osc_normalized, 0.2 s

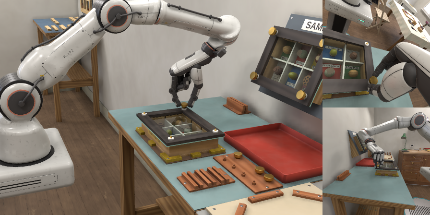R 623 82 95, 0 1 -100, -87 49 1, 10, tips 21 45 177, 23 87 178, 10 64 89, -14 61 79, -31 59 72. Base. Camera 14 -1145 555, 37 87 -33, 92 -39 1

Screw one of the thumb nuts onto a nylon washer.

[0.000, 0.002, 0.002, -0.014, 0.006, 0.093, 0.84, -0.003, -0.023, 0.004, -0.002, 0.025, 0.004, 0.000, 0.000, 0.000, 0.000, 0.000, 0.000, 0.000, 0.000, 0.000, 0.000, 0.000, 0.000]
